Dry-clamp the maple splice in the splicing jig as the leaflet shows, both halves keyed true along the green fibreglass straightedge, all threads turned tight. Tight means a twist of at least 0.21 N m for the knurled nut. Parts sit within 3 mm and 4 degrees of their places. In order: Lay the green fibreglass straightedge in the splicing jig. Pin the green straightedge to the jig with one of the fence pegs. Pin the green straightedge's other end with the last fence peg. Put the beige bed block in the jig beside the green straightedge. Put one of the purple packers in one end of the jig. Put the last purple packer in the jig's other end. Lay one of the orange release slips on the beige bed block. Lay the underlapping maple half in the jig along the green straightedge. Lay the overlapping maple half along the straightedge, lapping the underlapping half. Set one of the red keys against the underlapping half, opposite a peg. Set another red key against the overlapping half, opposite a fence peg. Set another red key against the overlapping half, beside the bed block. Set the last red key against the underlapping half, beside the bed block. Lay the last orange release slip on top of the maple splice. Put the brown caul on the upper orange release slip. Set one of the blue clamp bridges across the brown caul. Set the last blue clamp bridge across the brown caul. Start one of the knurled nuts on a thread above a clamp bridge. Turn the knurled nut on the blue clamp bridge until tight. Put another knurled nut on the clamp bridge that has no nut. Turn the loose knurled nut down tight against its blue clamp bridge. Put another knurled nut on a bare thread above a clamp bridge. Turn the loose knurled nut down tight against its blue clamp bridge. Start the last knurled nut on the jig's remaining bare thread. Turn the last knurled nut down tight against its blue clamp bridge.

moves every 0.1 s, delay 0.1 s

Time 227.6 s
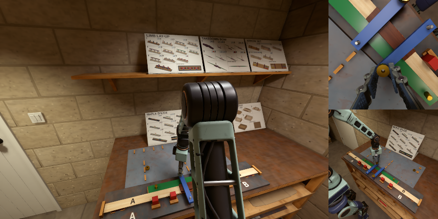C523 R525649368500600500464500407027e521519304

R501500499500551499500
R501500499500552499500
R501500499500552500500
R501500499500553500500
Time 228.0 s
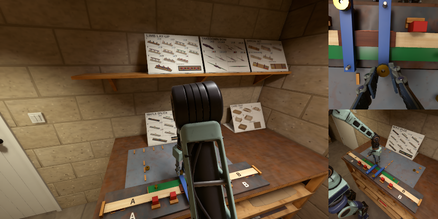C523 R525649368500600500409500460027e515520304

R500500499499552499500
R500500499499553499500
R500500498500552499500
R500500499500552499500
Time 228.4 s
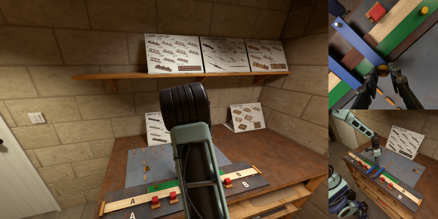C523 R525649368500600500407500537027e510521304

R500500499499552499500
R500500499500553499500e480507501
R500500499500552499500
R500500499499551499500
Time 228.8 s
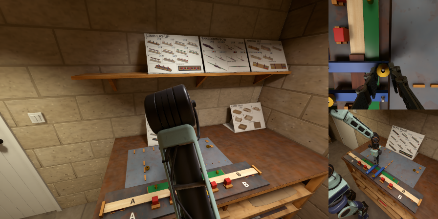C523 R525649368500600500461499592027e503523304

R500500499499552500500
R500500499500552499500
R500500500499552499500
R500500500499552500500
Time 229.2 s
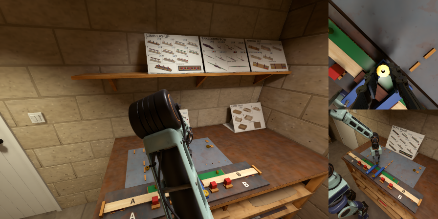C523 R525649368500600500538500593027e495526305

R500500500500552499500e476514502
R500500500500551499500
R500499500500552500500
R500499500500552500500
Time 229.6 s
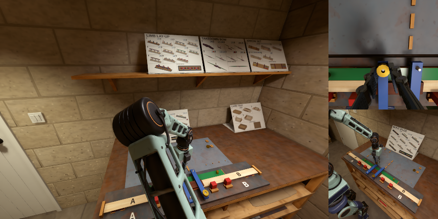C523 R525649368500600500592500538027e486531306

R501499500500553499500
R501499501500549499500
R501499501500530500500
R501499501500511500500
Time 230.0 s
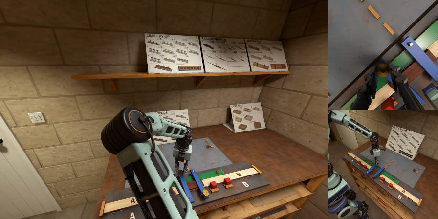C523 R525650368500600500594501467027e478537307

hold
hold
R501499501500491499510
R501499500500481499509
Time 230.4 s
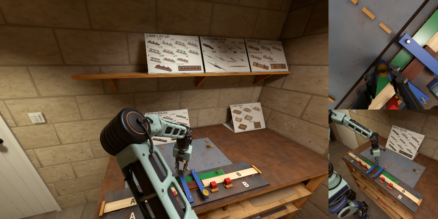C523 R525650368500600500593501464027e477538307

R500500500499467500500e511491499
R500501499499455501500
R500500500500449501500
R500499500500448500500
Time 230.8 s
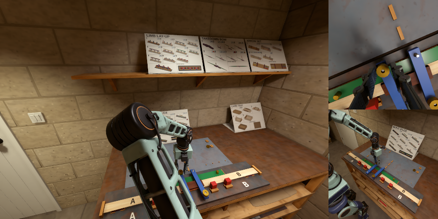C523 R525649368500600500598500518036e481534306

R500500500500448500500e518488498
R500500500500448500500
R500500500500448501500
R500500500500449501500
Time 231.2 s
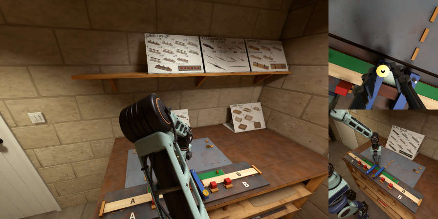C523 R525649368500600500557500582036e490528305

R500500500500448500500
R499500499500448500500
R500500500500449500500
R500500500500450501500
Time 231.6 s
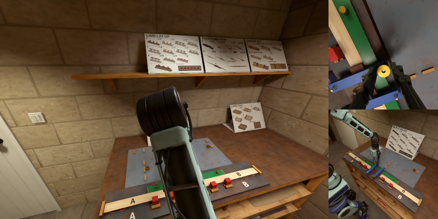C523 R525649368500600500482500598036e499524305

R500500500499449501500e514495500
R500499500500448500500
R500500500500448500500
R500500500500449500500
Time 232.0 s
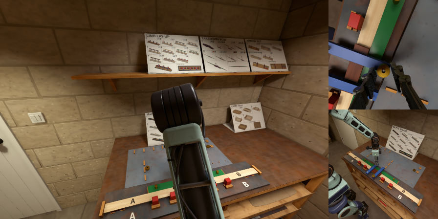C523 R525649368500600500418500557036e506522304

R500500500500449501500
R500500500499448501500
R500500500500448500500
R500500500500448500500
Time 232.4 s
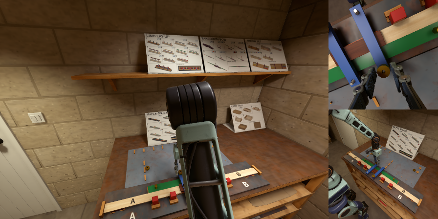C523 R525649368500600500401500483036e512520304

R500500500500449500500
R500500500500449500500e509499500
R500500500500450501500
R499500500500449501500
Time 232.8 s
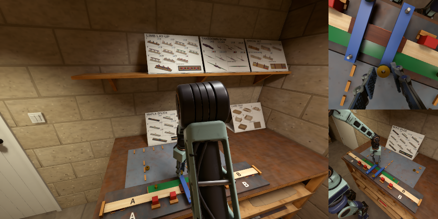C523 R525649368500600500442500419036e518520304

R500500500500448500500
R500500500500452500500
R500500500500471500500
R500500500500490500500
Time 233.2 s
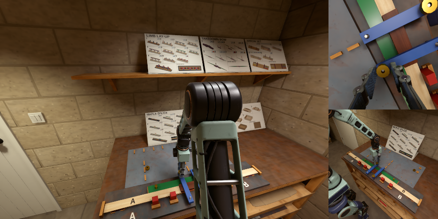C523 R525649368500600500510500401036e523519304

hold
hold
R500500500500508500480
R500500500500518500500
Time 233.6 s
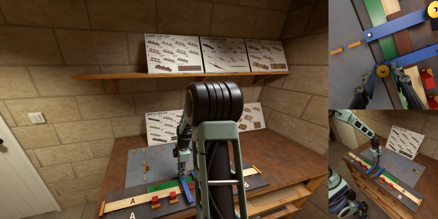C523 R525649368500600500512500401036e523519304

R500500500500534500500
R500500499500548500500
R500500499500554500500
R500500499500554500500e484502501
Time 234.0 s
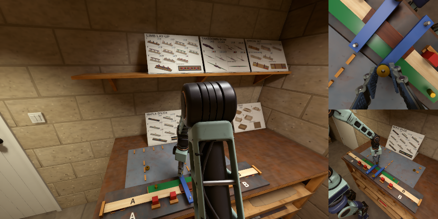C523 R525649368500600500457500410029e520519304

R500500499500555499500
R500500499499554499500
R500500499500555500500
R500500499500554499500
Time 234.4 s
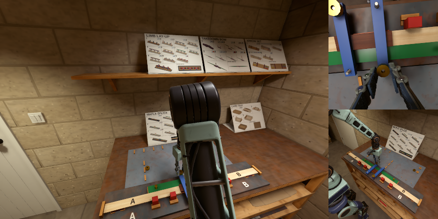C523 R525650368500600500404500471029e514520304

R500500499500554499500
R500500499500555500500
R500500499500555499500
R500500499499554499500
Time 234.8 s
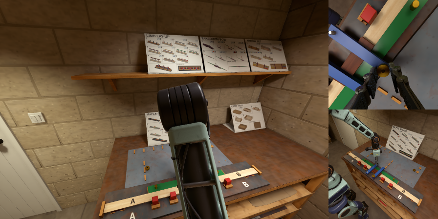C523 R525650368500600500414500551029e509521304

R500500499499556500500e480507501
R500500499500555500500
R500500499500554499500
R500500499499555499500
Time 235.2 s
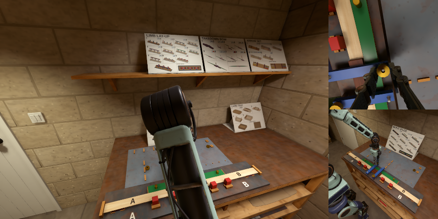C523 R525649368499600500479500598029e501523304

R500500499499555499500
R500500499499555499500
R500500500499555499500
R500500500500555500500
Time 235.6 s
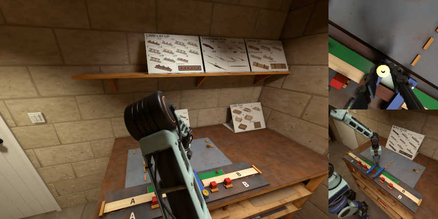C523 R525650368500600500558500581029e493527305

R500500500500554500500e475515503
R500499500500555500500
R501499500499555499500
R501499500499555499500
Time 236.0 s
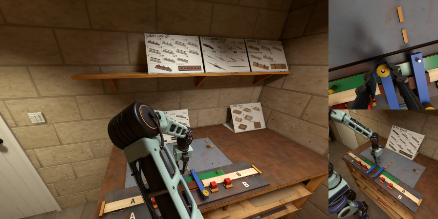C523 R525650368499600500599500512029e483533306

R501499500500555499500
R501499500500550499500e478520502
R501499500500531499500
R501499500500512499500
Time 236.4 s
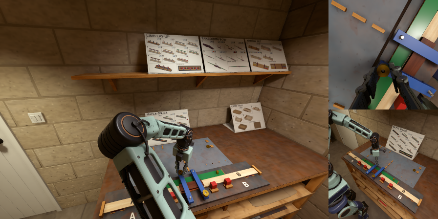C523 R525650368499600500580501440029e474541308

hold
hold
R501499500500492499510
R501499500500482499507
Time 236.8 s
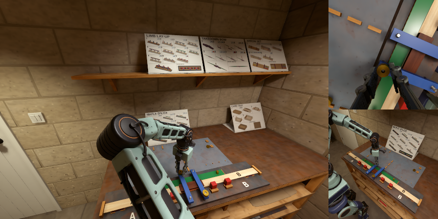C523 R525650368499600500578501438029e473543308

R501499500500467500500
R499500500500453500500
R500500500500447500500e517485497
R499500499500446500500
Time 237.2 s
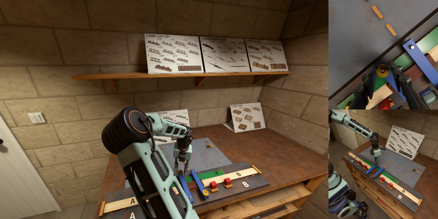C523 R525650368500600500599500490036e478537307

R500501500500446500500
R500500500500447500500
R500500500500446500500
R500500499500446500500
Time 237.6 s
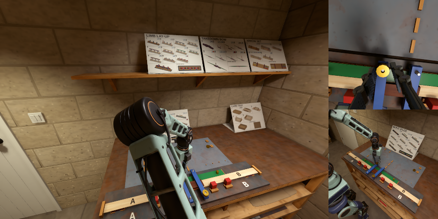C523 R525650368500600500576500565036e486531306

R500500500500446500500
R500500500499447500500
R500500500499447500500e517493500
R500499500500447501500
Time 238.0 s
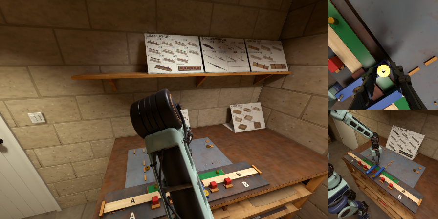C523 R525650368500600500504500600036e496526305

R500499500500446501500
R500500500500446501500
R499500500500446500500
R500500500500446500500
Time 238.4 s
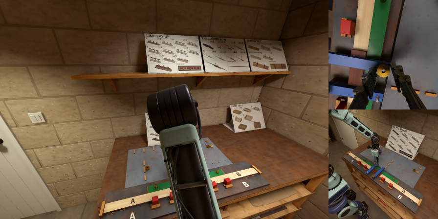C523 R525650368500600500430500571036e504523305

R500500500500446500500e512497500
R500500500499446501500
R500500499499447501500
R500500500500447500500
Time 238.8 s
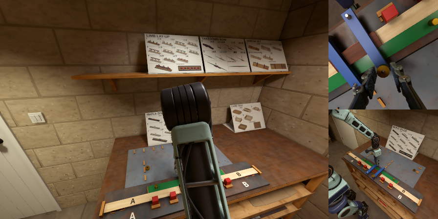C523 R525650368500600500400500497036e510521305

R500500500500446500500
R500500500500446501500
R500500500500446501500
R500500500500451500500
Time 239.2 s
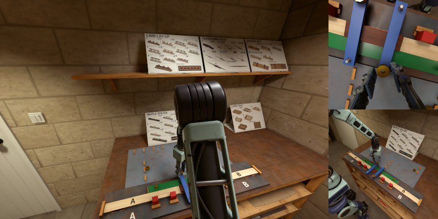C523 R525650368500600500434500425036e517520304

R499500500500469500500
hold
R500500500
hold
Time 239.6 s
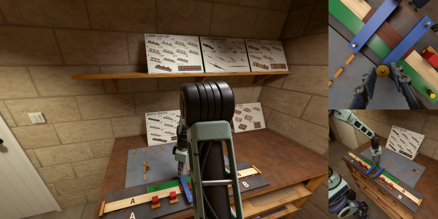C523 R525650368500600500466500406036e520519304

R501500500500501500480
R500500500500508500500
R500500500500518500500
R500500500500533500500
R500500499500547500500e486502500
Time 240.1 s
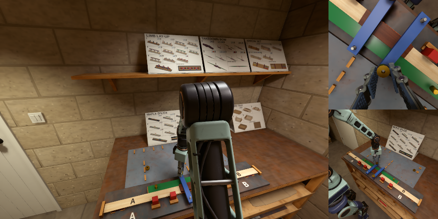C523 R525650368500600500454500411028e519519304

R500500500500553500500
R500500500500555499500
R500500500500555499500
R500500500500554499500
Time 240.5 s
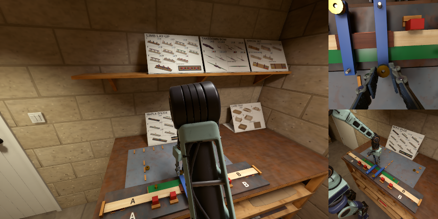C523 R525650368500600500405500467028e513520304

R500500500500554499500
R500500500500554499500
R500500500500555500500
R501500500500554499500e481505501
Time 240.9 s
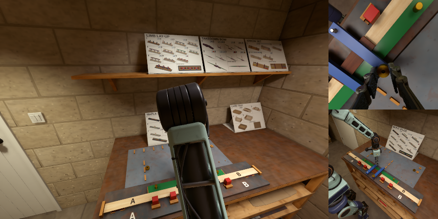C523 R525650368500600500412500547027e507522305

R501500500500554499500
R501500500500554499500
R501500500500554499500
R501500500500555499500
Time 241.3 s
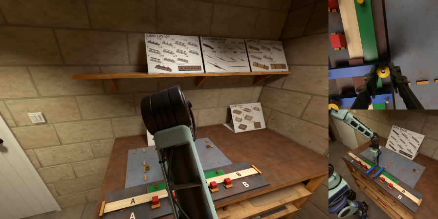C523 R525650368499600500473500596027e500524305

R501500499500554499500e476511501
R501500499499554499500
R501499499499554499500
R501499499499555499500
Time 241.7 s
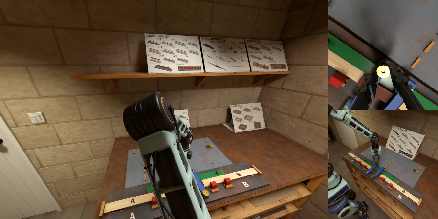C523 R525650368499600500553500585027e491528305

R501499499500554499500
R501499499500553499500
R501499499499554499500
R501499499499554499500
